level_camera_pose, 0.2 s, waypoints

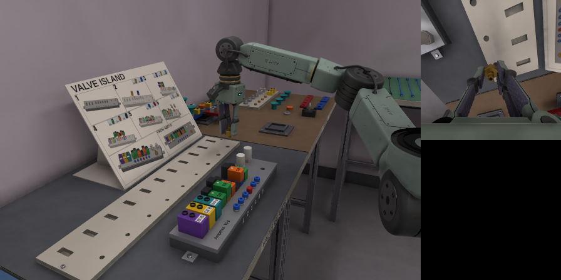R 54 345 932, 0 100 0, -67 -1 74, 24. Base. Camera 425, -1 38 93, 100 2 0
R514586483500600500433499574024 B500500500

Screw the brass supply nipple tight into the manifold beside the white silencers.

R517579474500600500412500547015
